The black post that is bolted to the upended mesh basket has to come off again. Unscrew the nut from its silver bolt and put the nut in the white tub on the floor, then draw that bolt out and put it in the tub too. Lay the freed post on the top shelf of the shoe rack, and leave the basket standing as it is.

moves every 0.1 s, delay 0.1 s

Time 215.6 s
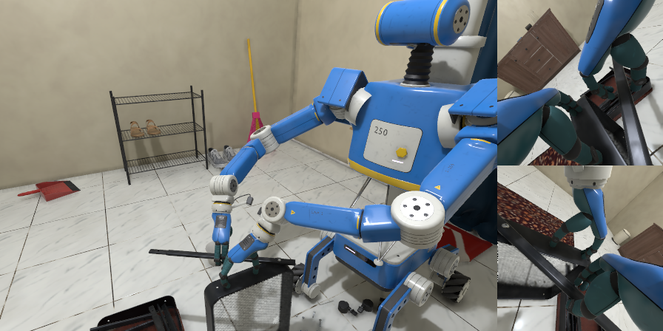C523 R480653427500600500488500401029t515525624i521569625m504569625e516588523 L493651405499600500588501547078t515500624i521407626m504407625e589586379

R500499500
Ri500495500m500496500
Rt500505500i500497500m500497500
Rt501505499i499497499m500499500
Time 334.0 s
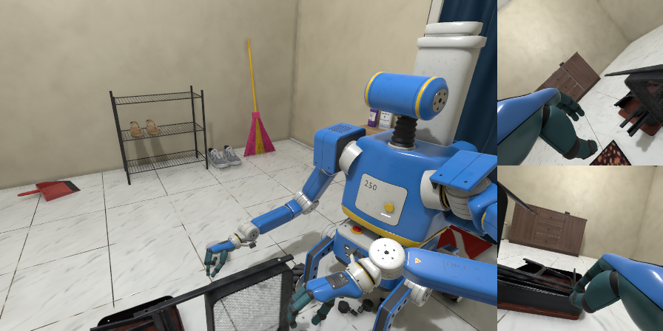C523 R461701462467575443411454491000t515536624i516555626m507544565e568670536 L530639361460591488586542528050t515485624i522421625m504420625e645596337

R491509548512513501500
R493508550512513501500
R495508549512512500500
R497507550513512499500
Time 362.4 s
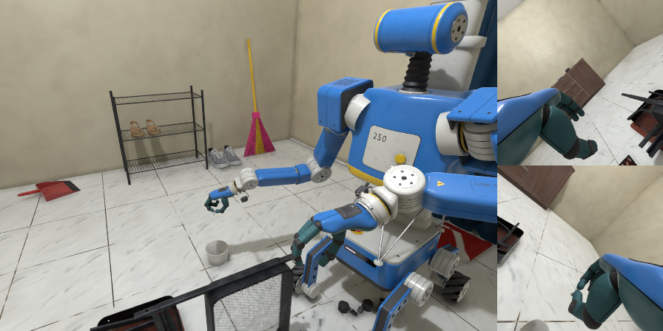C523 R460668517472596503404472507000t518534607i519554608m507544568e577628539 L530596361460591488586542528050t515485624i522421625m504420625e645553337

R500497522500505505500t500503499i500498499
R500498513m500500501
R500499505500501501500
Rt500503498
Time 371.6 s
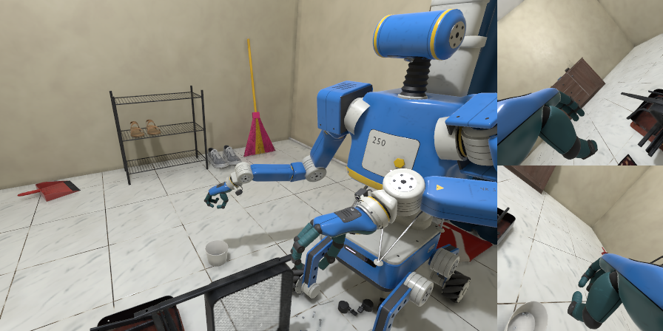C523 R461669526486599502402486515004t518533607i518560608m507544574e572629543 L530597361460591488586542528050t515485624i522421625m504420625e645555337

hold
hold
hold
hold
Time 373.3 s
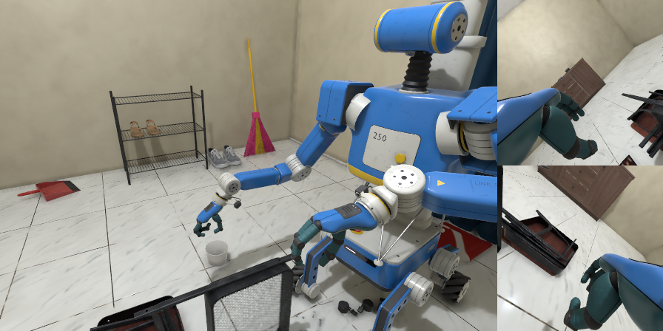C523 R461672475507600496410505458020t517522606i517571608m507544575e549622529 L529596361460591488586542528050t515485624i522421625m504420625e645553337

R506491454499481497500
R507490456499481498500
R507489456499480498500
R508488458499480498500
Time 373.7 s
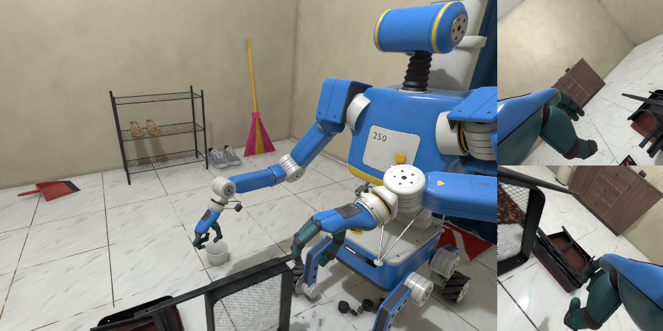C523 R463670459512599497422508438020t517522606i517571608m507544575e543620524 L529596361460591488586542528050t515485624i522421625m504420625e645553337

R509487460499480499500
R510486462499480499500
R510485463499480500500
R509485464499481500500
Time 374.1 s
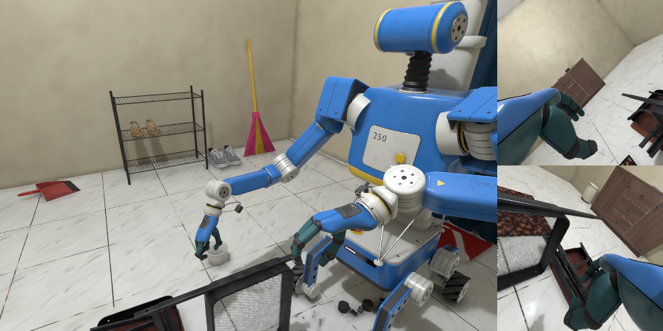C523 R467666443514599500441508419020t517522606i517571608m507544575e536616516 L529596361460591488586542528050t515485624i522421625m504420625e645553337

R510484465498481500500
R510483467498480500500
R510482469499480501500
R510482470499480502500
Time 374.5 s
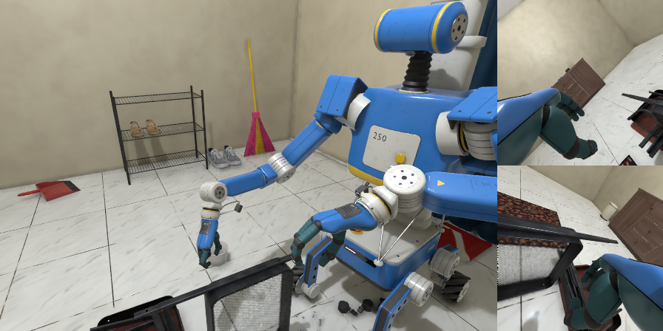C523 R470660429513599502465507407020t517522606i517571608m507544575e530612507 L530596361460591488586542528050t515485624i522421625m504420625e645553337

R510480471499481502500
R510480473498481501500
R510479475498481501500
R510479476498480502500
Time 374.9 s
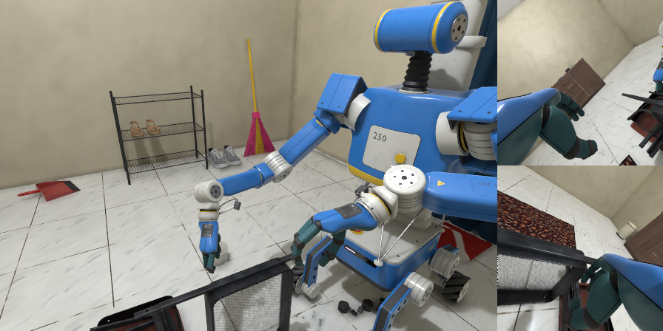C523 R474652417510599504493504400020t517522606i517571608m507544575e525606497 L530596361460591488586542528050t515485624i522421625m504420625e645553337

R509478477498480503500
R508477478498481503500
R508476479498481503500
R508475480498481503500
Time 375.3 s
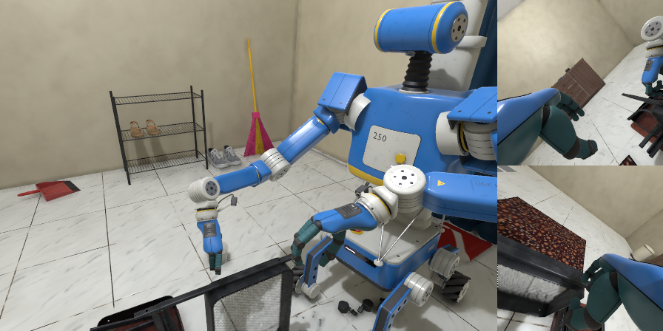C523 R477646409506600504517503401020t517522606i517571608m507544575e522601491 L530596361460591488586542528050t515485624i522421625m504420625e645553337

R506477483498483503500
R505480487498486502500
R504484491498490502500
R503491494499493501500
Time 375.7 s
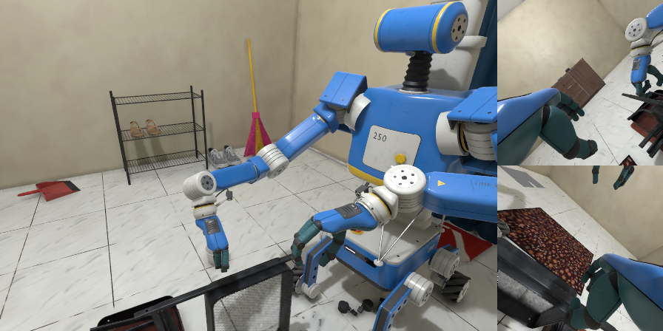C523 R479637402501600502539501408020t517522606i517571608m507544575e519594483 L530596361460591488586542528050t515485624i522421625m504420625e645553337

R501512496499496501500
R501531499
R501529501
R500513501
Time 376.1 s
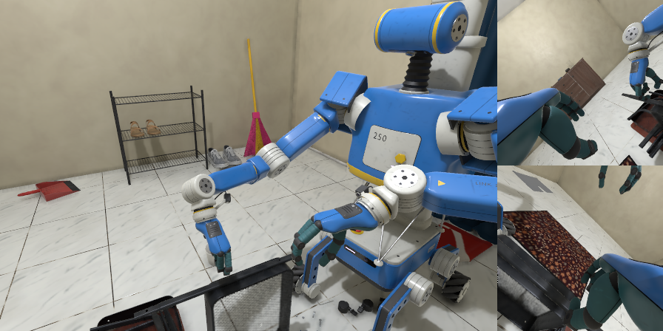C523 R480641400500600501545500411020t517522606i517571608m507544575e520593480 L530596361460591488586542528050t515485624i522421625m504420625e645553337

L501498501
hold
hold
R501510501
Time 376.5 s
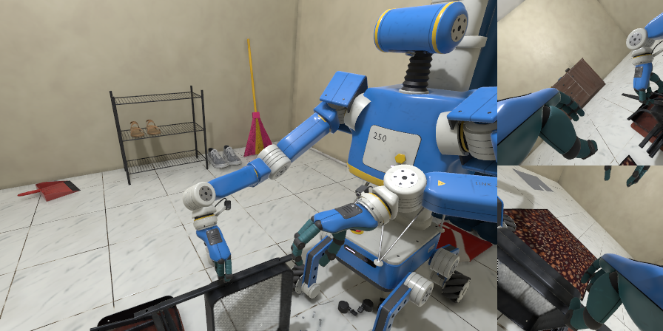C523 R480644400500600500545500411020t517522606i517571608m507544575e521594480 L530596361460591488586542528050t515485624i522421625m504420625e645552337

R502521502
R502526502500499500500
R501519501
R500512500
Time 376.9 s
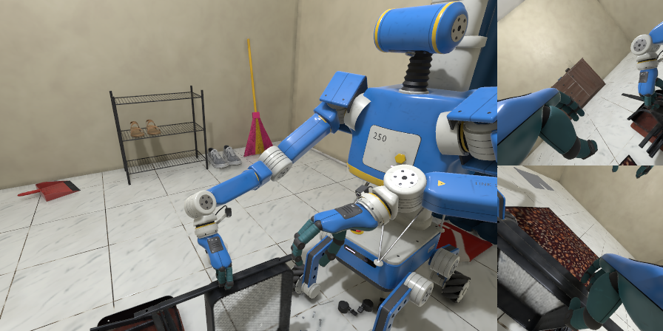C523 R480652400500600501546500411020t517522606i517571608m507544575e522595479 L530596361460591488586542528050t515485624i522421625m504420625e645552337

R501509500
R500506501
R500504501
hold
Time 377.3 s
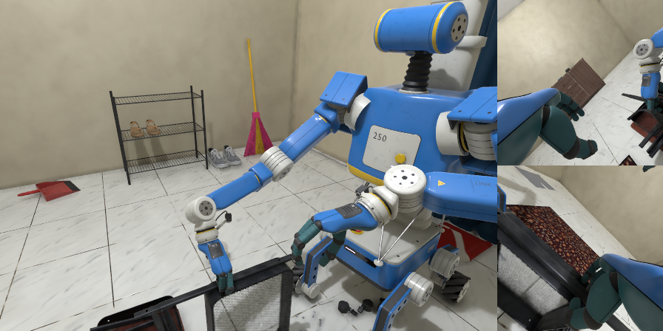C523 R480656400500600500546500411020t517522606i517571608m507544575e523595477 L530596361460591488586542528050t515485624i522421625m504420625e645552337

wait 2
Rt500505500i500496501
hold
Ri500495501
Ri500495501
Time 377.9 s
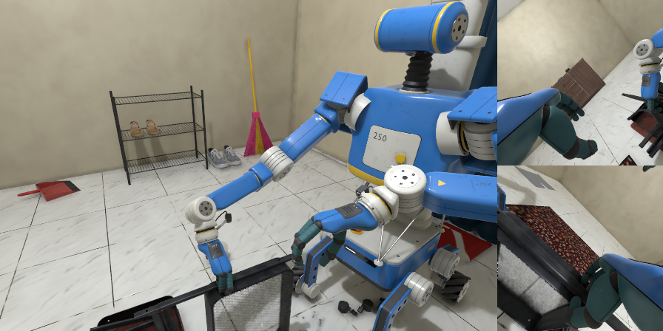C523 R480656400500600500546500411015t517525606i517568607m507544575e523595477 L530596361460591488586542528050t515485624i522421625m504420625e645553337

Rt500502500i500495500
Rt500497500i501495500
Ri501496501
Ri501496501
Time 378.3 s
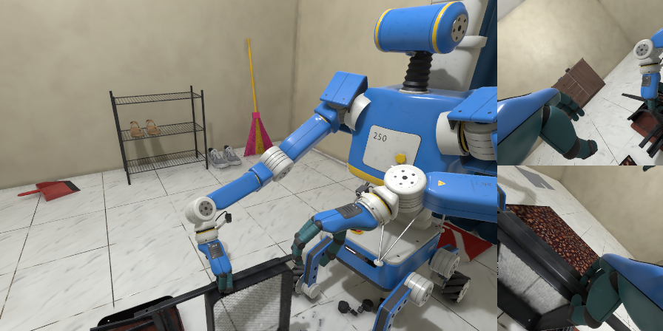C523 R480656400500600500546500411010t517528606i518563607m507544574e523595477 L530596361460591488586542528050t515485624i522421625m504420625e645553337

Rt500501500i500499500
Rt500507498i500497498m500500497
Rt501511497i501494496
Rt501510496i501492496m500500497
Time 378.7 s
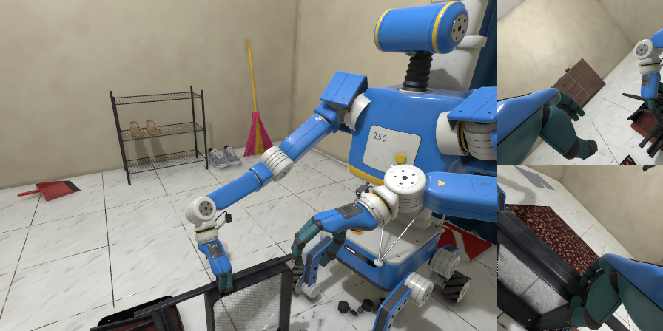C523 R480656400500600500546500411010t517527606i518560607m507544574e523595477 L530596361460591488586542528050t515485624i522421625m504420625e645553337

Rt501510497i501491497m500500497
Ri502490496m500500497
Rm500500497
Rm500500497
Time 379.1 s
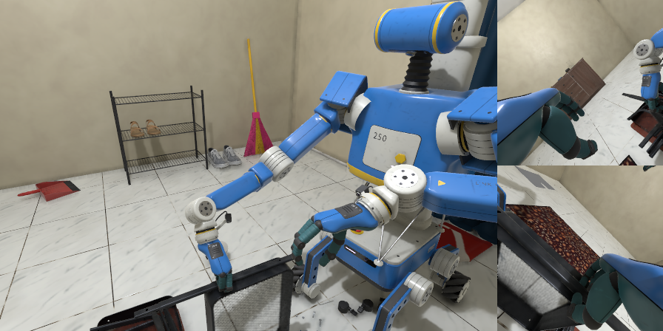C523 R480656400500600500546500411006t517531606i518560607m507544570e523595477 L530596361460591488586542528050t515485624i522421625m504420625e645552337

hold
Rm500500497
hold
Rm500500497
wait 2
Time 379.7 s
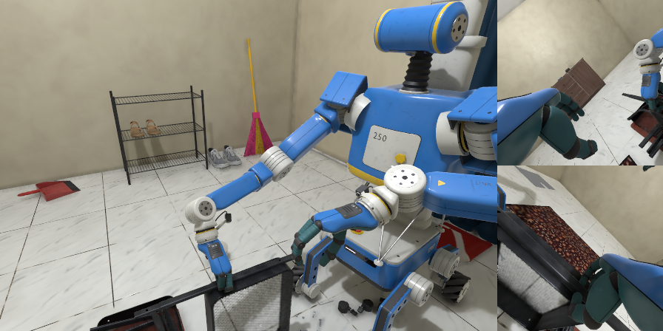C523 R480656400500600500546500411006t518531606i519561607m507544565e522595477 L530596361460591488586542528050t515485624i522421625m504420625e645552337

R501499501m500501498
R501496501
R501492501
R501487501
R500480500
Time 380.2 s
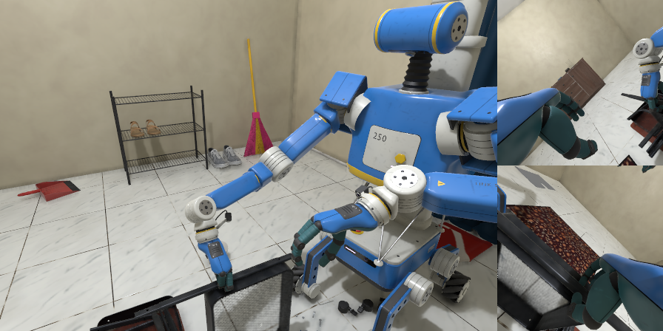C523 R480655400500600500546500411006t518531607i519561608m507545562e522595477 L530596361460591488586542528050t515485624i522421625m504420625e645553337

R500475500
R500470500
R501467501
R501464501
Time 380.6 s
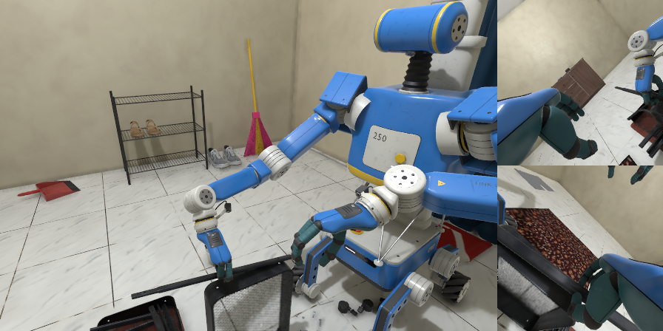C523 R480645400500600500546500411006t518531607i519560607m507545562e521595479 L530596361460591488586542528050t515485624i522421625m504420625e645552337

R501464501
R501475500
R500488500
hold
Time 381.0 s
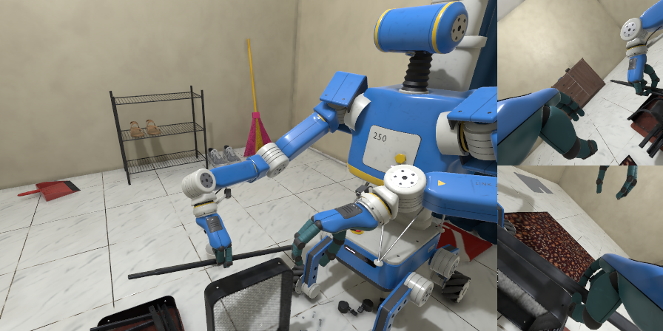C523 R480634400500600500546500411006t518531608i519560607m507545562e519593481 L530596361460591488586542528050t515485624i522421625m504420625e645552337

hold
hold
R501497501 L500497501
R501494501e500495499 L500494501e498497500
R500489501e500490499 L500490501e499492500
